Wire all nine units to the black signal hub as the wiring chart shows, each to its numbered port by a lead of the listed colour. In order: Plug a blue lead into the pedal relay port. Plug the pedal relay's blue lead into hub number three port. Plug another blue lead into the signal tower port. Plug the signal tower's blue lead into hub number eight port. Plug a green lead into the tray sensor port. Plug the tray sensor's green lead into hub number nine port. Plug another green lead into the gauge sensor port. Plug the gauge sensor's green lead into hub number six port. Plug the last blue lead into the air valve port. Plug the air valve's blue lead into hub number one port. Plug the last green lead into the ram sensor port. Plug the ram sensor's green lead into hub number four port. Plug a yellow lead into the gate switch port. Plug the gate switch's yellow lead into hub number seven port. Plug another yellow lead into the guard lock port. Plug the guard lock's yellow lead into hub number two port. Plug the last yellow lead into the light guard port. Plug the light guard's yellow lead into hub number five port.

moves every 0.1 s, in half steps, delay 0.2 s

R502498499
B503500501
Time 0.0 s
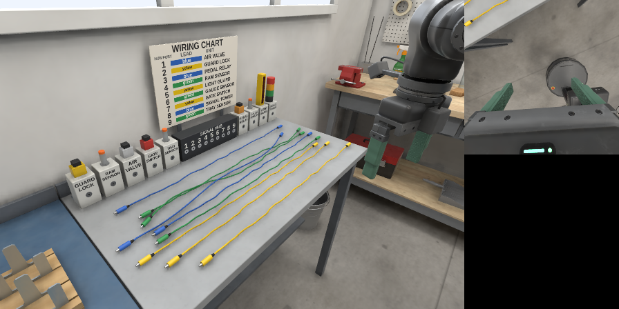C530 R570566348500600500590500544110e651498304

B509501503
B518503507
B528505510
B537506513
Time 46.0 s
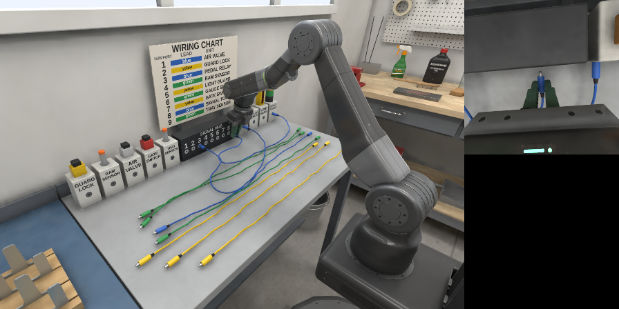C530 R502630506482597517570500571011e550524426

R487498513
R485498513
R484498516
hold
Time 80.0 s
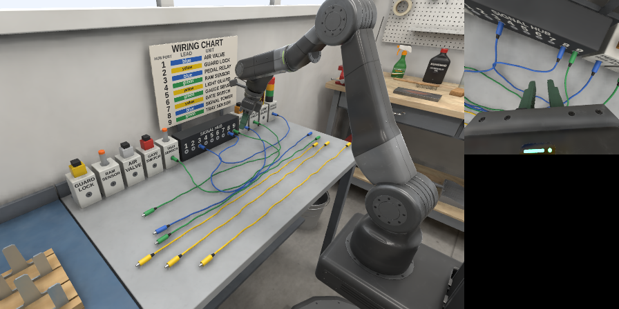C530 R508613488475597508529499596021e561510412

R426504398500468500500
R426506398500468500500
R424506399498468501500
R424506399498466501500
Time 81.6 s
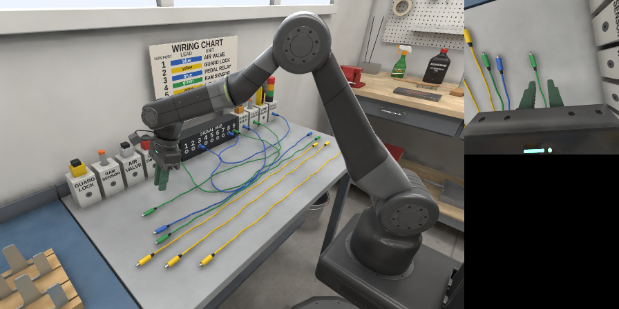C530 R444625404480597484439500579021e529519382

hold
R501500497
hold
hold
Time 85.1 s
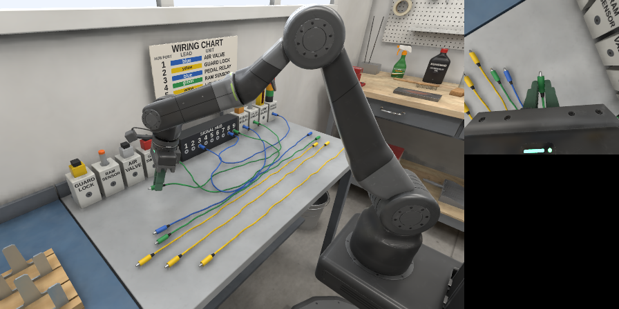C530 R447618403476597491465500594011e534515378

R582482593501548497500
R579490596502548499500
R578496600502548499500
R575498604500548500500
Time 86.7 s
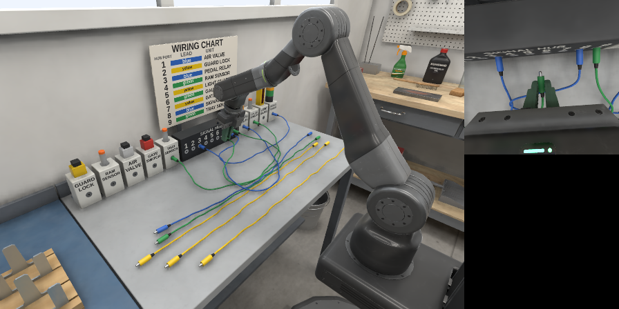C530 R494626488482597517570500572011e549517413

hold
hold
hold
hold
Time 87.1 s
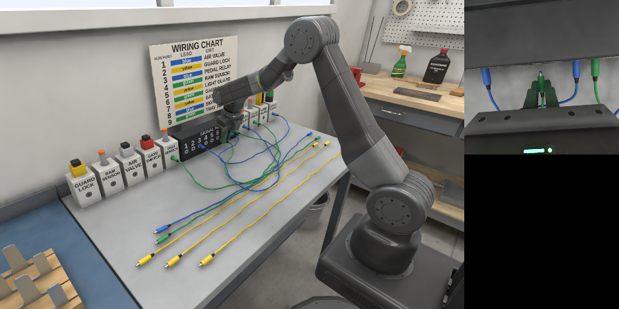C530 R492630493481597518570500572011e546522418

hold
hold
R499498496
hold
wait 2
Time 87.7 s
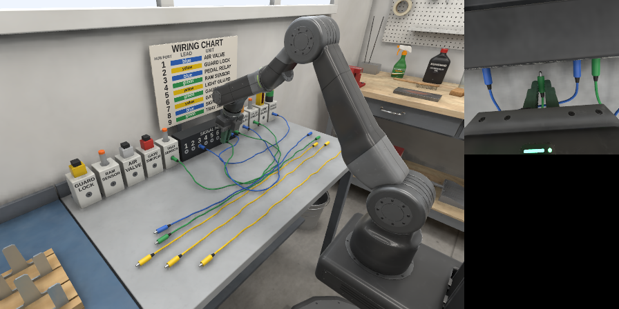C530 R492630493481597518570500572011e546521418

R497498505
R491498511
R487498513
R489500510
R489498510
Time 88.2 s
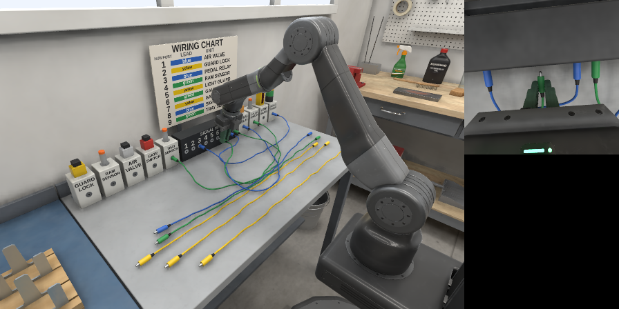C530 R491630493481597518570500572011e545522419

R487496511
R485498513
R484498516
hold
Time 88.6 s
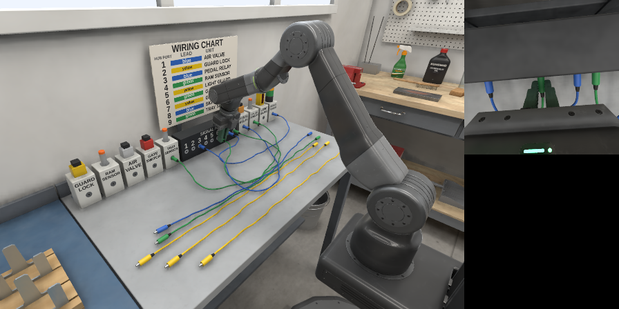C530 R489630496482597517570500571011e543524420

R494498506
R497498503
R500498500
hold
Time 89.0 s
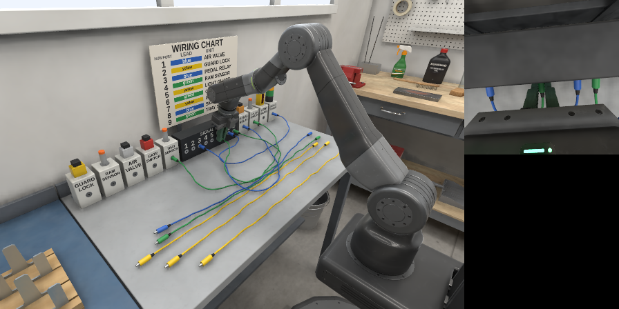C530 R488630497482597517570500572011e543526421

hold
R502498499500500500500
hold
hold
hold
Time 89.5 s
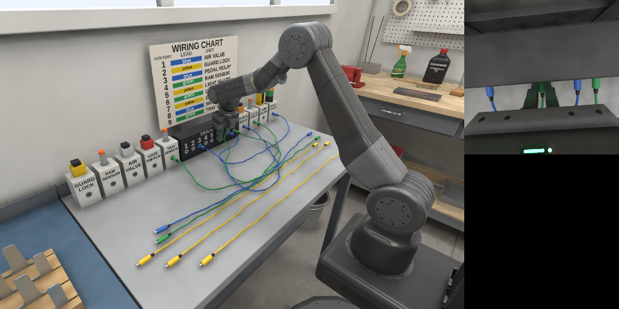C530 R488630497482597517570500572011e543525421

R501498497500500500510
hold
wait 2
R502496499
R508474493503500501500
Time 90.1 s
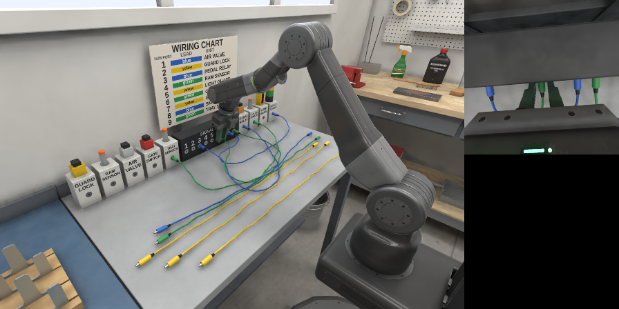C530 R488630497482597517570500572021e543525421

R513446483
R513422456500492500500
R506416430500482500500
R490436406500470500500
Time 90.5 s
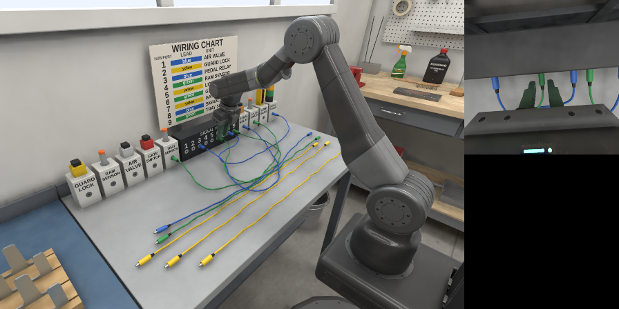C530 R490623494481596518569500572021e546521418

R469466388500462500500
R455490380499458498500
R454500376499458498500
R456506376498458501500
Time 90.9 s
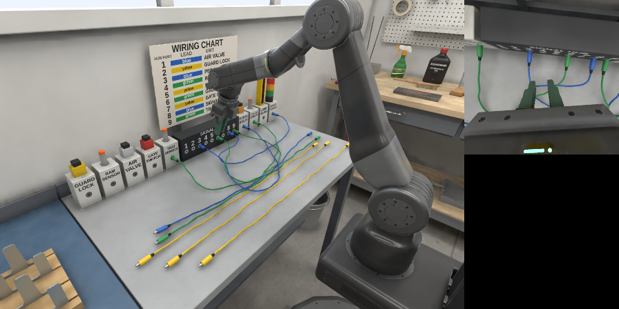C530 R486612473477596514551500586021e552511405

R456508376498456501500
R456510376500456500500
R456512376500458500500
R457512377498458501500
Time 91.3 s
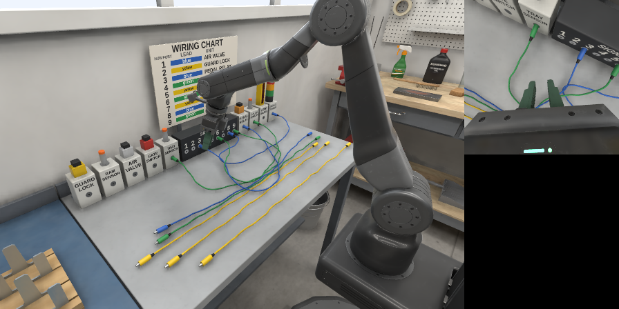C530 R476613447475597506521500598021e551508394

R457512377497456499500
R457514377499456498500
R457514377500458500500
R459518379498458501500
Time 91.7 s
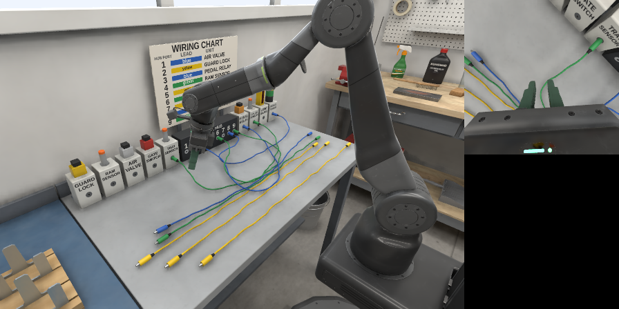C530 R467616424475597499494500600021e548507385

R460526381498458501500
R462540386499458503500
R467550395499458503500
R476550417498464501500
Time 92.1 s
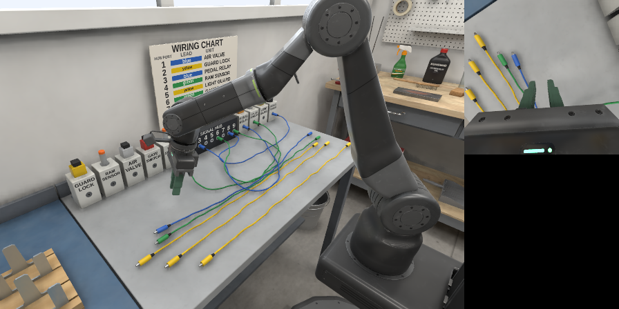C530 R458620398477597491463500593021e542509376

R484540440498472501500
R493524467499482503500
hold
R502498499
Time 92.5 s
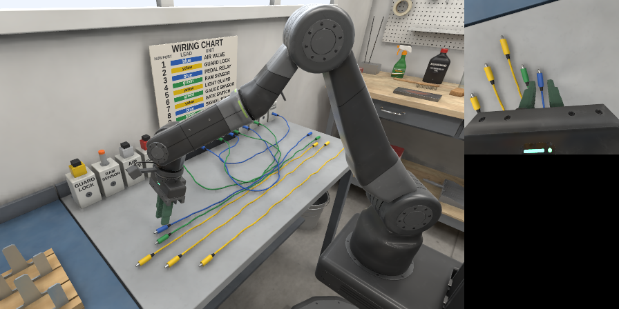C530 R452631380480597485440500580021e534515370

hold
hold
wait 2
R505498503
hold
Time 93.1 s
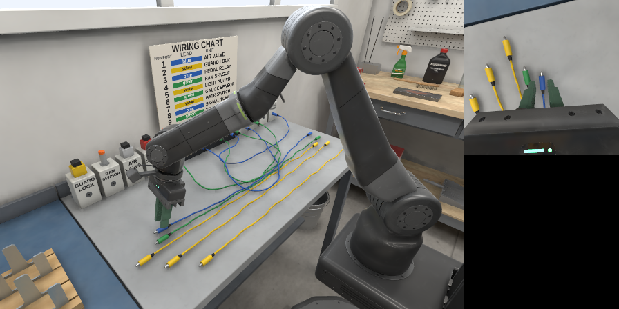C530 R452632378480597484437500578021e533515370

hold
hold
R503512501
R503524501
R503530501
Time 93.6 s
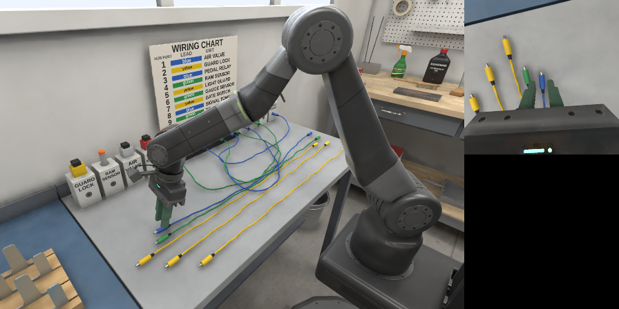C530 R452632379480597484437500578021e533515370

R503524501
R504516501
R504508501
hold
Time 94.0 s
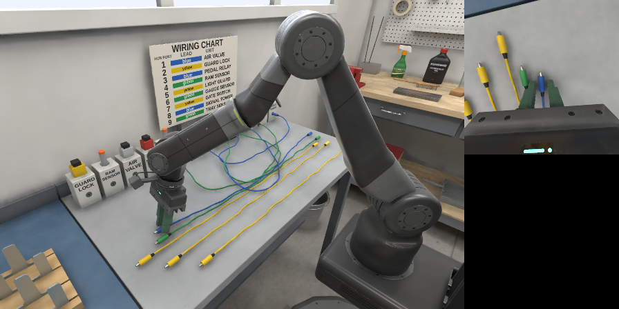C530 R452638379480597484437500578021e530517370

hold
R502500499500500500479
hold
hold
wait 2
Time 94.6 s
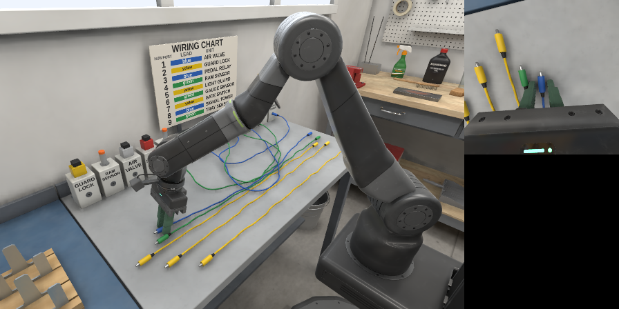C530 R452639379480597484438500578021e529518370

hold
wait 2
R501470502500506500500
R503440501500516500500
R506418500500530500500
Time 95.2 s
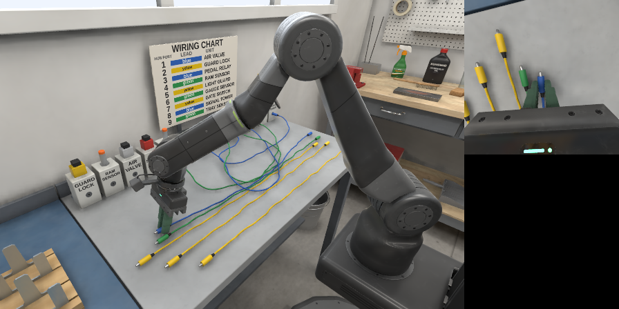C530 R452638379480597484438500578011e529518370

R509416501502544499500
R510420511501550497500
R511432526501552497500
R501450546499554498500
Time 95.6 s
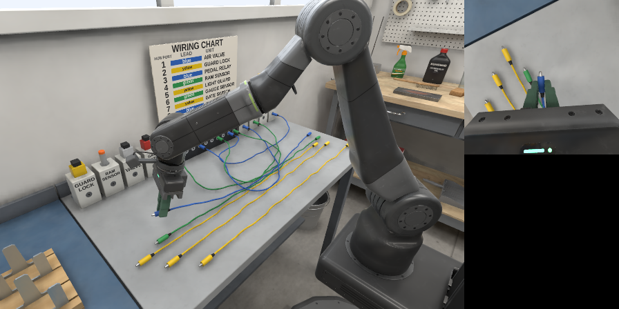C530 R453622379477597490459500591011e538511368

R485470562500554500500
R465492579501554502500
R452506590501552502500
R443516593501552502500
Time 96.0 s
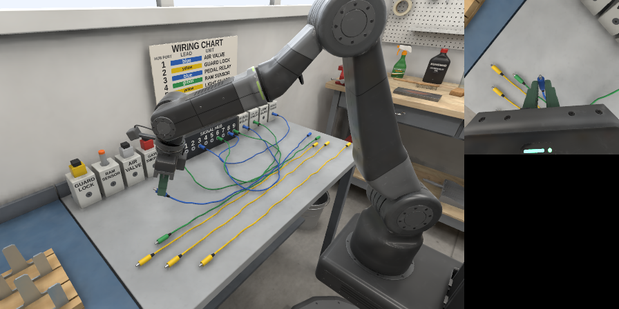C530 R451613390476597500498500600011e543508370

R438524593501554504500
R438532586501554504500
R442536579501552502500
R450538563501550502500
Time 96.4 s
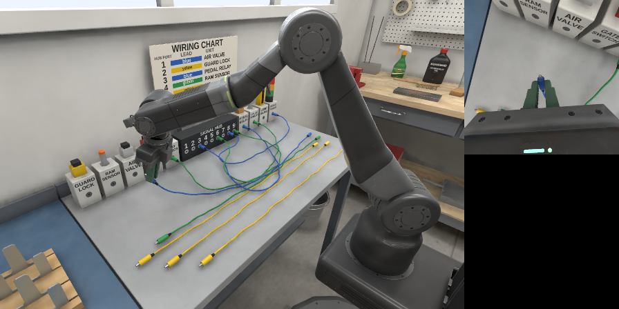C530 R440616407476597508532500595011e532516376

R460540549501546502500
R472540535501532502500
R479536526501516502500
R490522514500506500500
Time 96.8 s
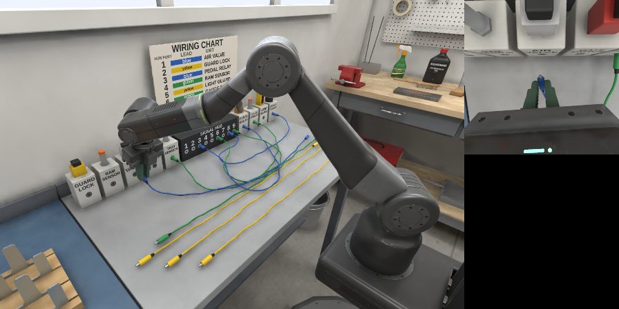C530 R429625421480597516564500577011e519529381

R499506504500502500500
hold
hold
hold
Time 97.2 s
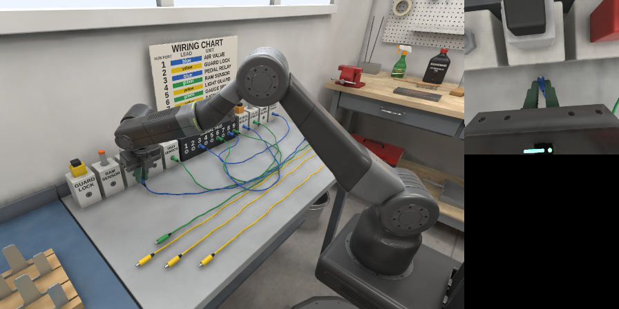C530 R426630425482597518570500571011e514534383

R504498494500488500500
R506498487500474500500
R509498482501462502500
R510500480500454500500
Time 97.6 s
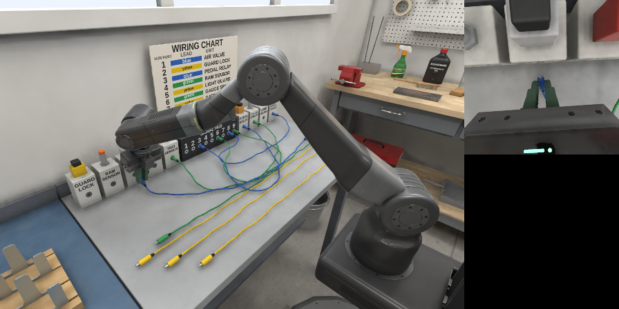C530 R426630424481597517565500576011e515534383

R508502478500450500500
R506504479500450500500
R504506480500452500500
R502506482500458500500
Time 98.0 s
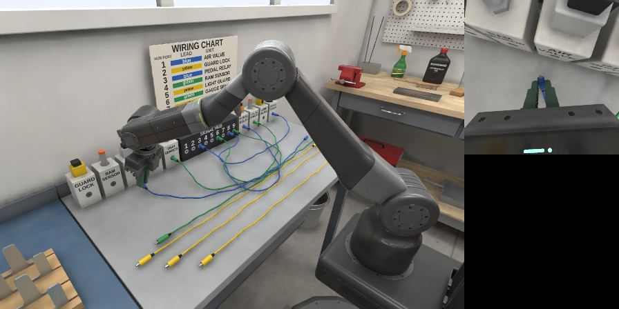C530 R427631420476597510537500593011e517531383

R502510487500470500500
R501510491498480501510
R501508496
R502502499
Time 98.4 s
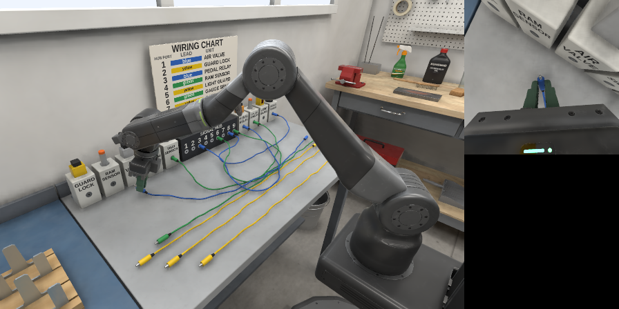C530 R427633416474597503510500599011e517531383

R504500499500500500500
hold
hold
R503496501
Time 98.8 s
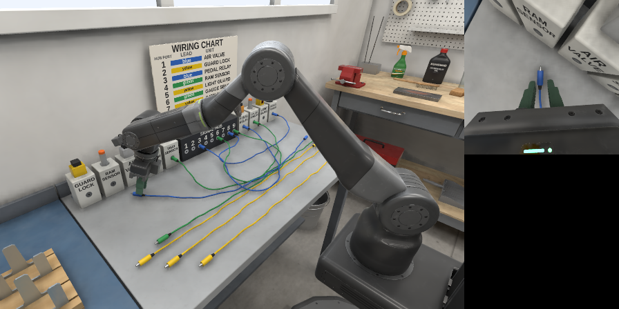C530 R427634416474597502508500600021e517531383

hold
hold
hold
R493502498500506500500
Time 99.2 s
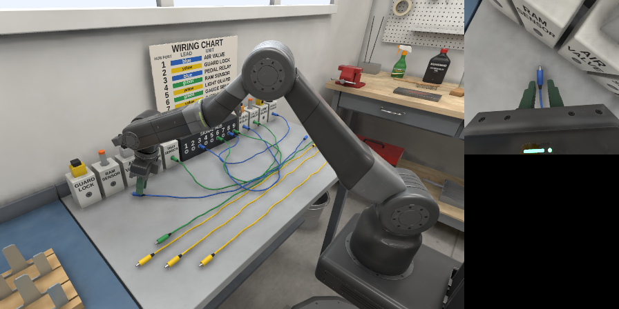C530 R427634416474597502508500600021e517531383

R484508497500512500500
R486518496500512500500
R496522499500508500500
R502516499
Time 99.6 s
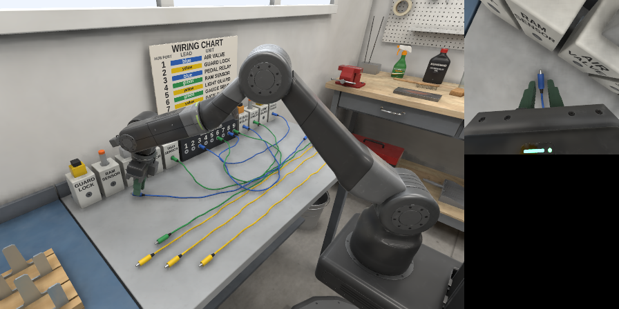C530 R425635416474597503512500599021e516533383

R502508499
R502502499
hold
R503498501501500502479
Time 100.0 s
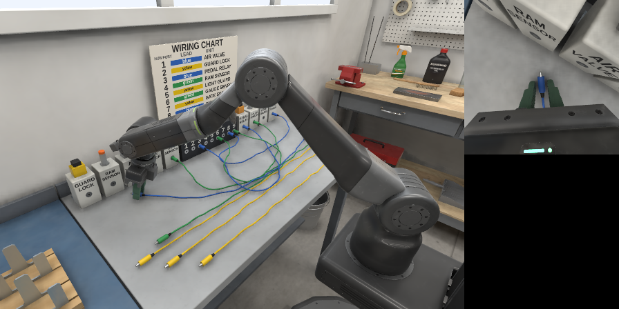C530 R424639415475597504515500599021e514535383

hold
R502498499500500500500
hold
hold
hold
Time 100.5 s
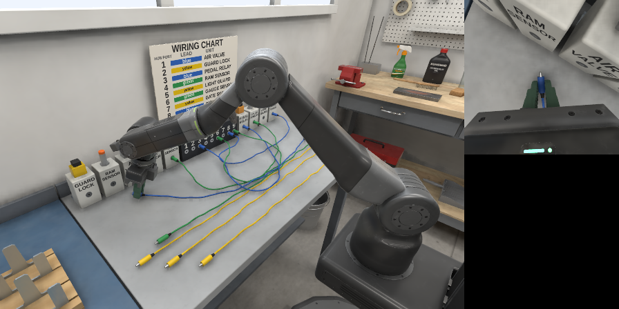C530 R424639416474597504515500599011e514535383

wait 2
R505488503500510500500
R508478504500520500500
R511472507500532500500
R512472511500538500500
R512474517500542500500
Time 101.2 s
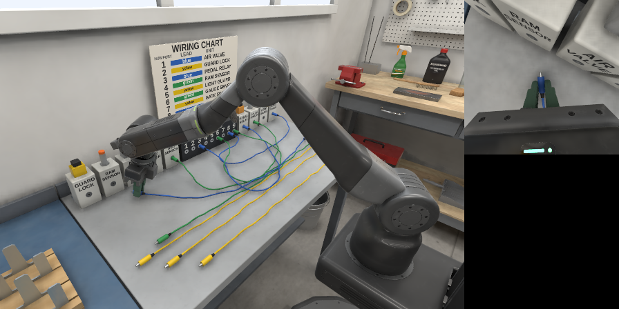C530 R425637416475597505520500598011e515534382

R512476523500544500500
R507482527500544500500
R503488527500540500500
R497494522500530500500
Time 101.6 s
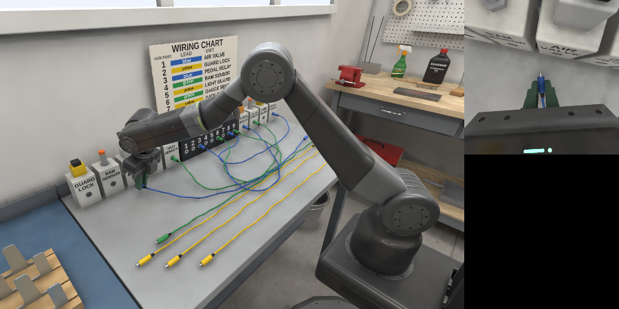C530 R427632419478597512547500588011e516532382

R492496520503520501500
R496498512
R499498504
R503498501500500500500
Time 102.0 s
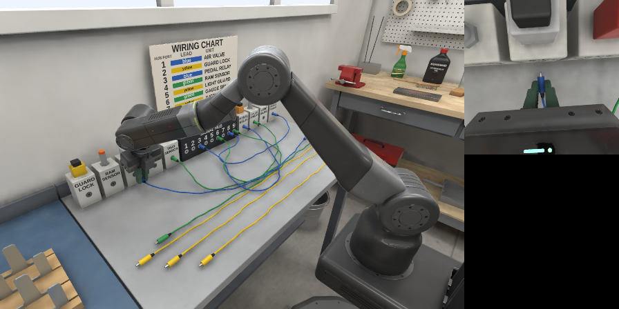C530 R426630424482597518569500572011e515534383

R502498499
hold
hold
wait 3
R497498505
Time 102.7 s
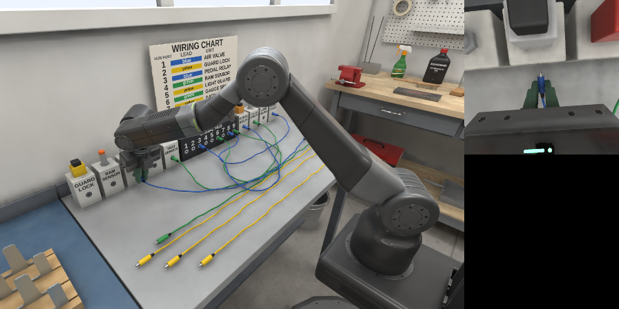C530 R426630425482597519570499572011e514535383

R491498511
R490498514
R490498514
R489496512
R489498512
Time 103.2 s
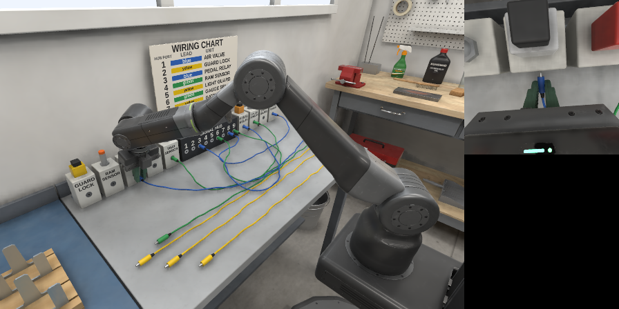C530 R424630426482597518570499572011e513536384

R488498515
R486498515
hold
hold
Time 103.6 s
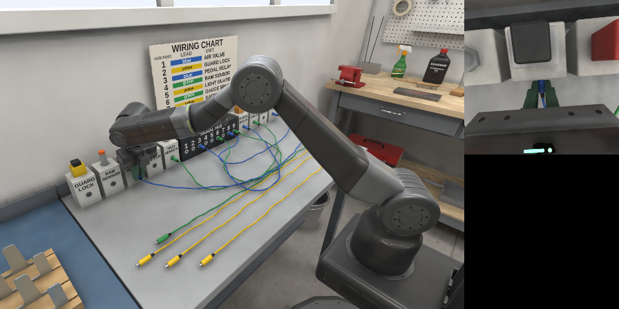C530 R422630428483597518570499572011e511539385

R497498505501500504500
R501498502
R502498499
hold
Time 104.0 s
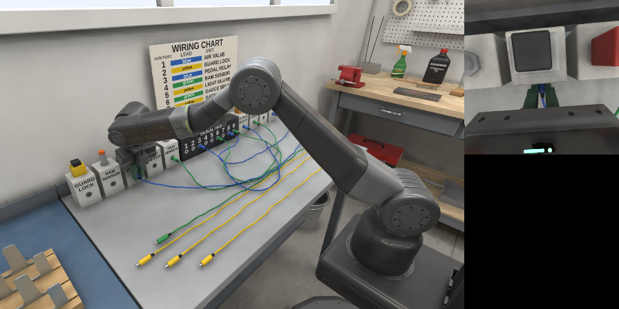C530 R422630429483597518570499572011e511540386

hold
R501498502501500502510
hold
hold
hold
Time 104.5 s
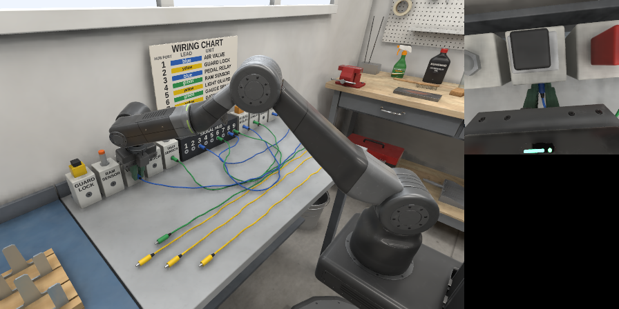C530 R422630429482597518570500572011e511539385

hold
hold
R509482495
R517456488
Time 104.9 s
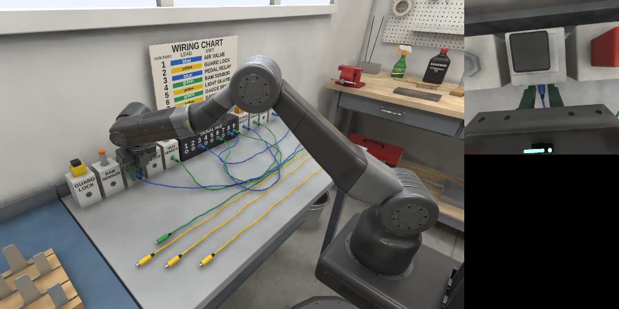C530 R421630429481597518570500572021e511539385

R535430486500504500500
R558416491500508500500
R583426508500514500500
R603452529500520500500
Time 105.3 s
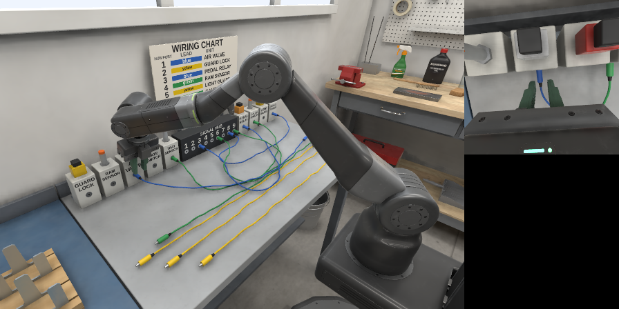C530 R425622427481596519571500571021e516533384

R613478546499526498500
R613490555499528498500
R613496559500526500500
R611498562500526500500
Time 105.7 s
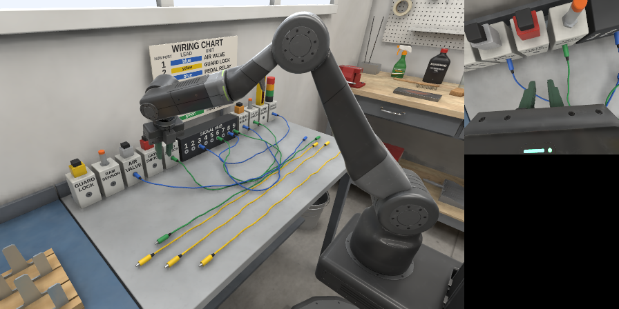C530 R445612432484596521580500561021e531518384

R611500566500526500500
R611502566499526498500
R611502566499526498500
R608502565500528500500
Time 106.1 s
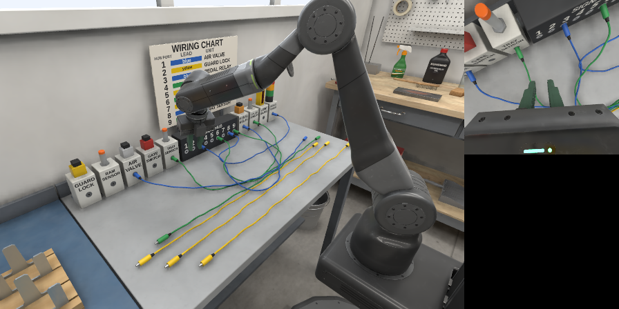C530 R468612445488597523590501544021e543511388

R609502567502526499500
R609502567502526499500
R608502565500526500500
R608500565499526498500
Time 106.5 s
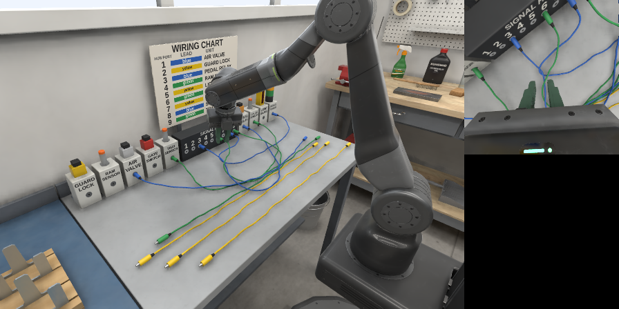C530 R494612461494597525597500524021e553506393

R608500565499526498500
R608502565499526498500
R608502565500526500500
R608502565500526500500
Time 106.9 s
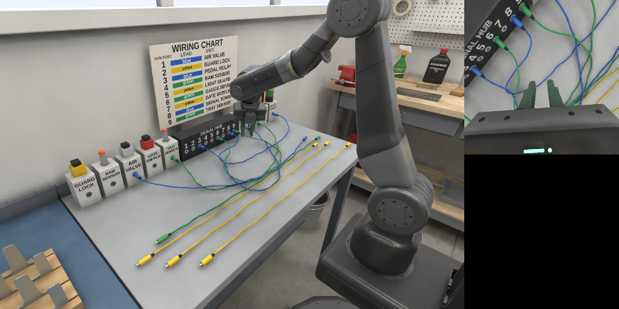C530 R514613474498597525600500507021e561505398

R608502565500526500500
R606502565499526498500
R606502565499528498500
R606502565502528499500
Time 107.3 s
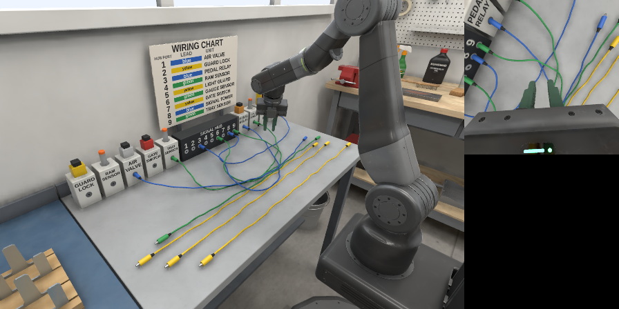C530 R540614490503597524599501485021e568505405

R608510563504526499500
R605524562504526499500
R599544555501526497500
R588558548501524497500
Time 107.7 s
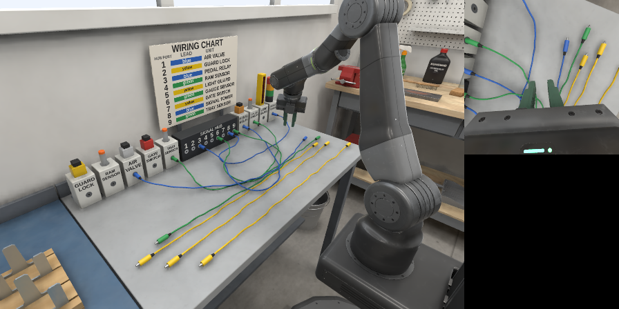C530 R562616504508597524594500466021e574507414

R572562539502522499500
R556556530502520499500
R537538517502516499500
R517516507
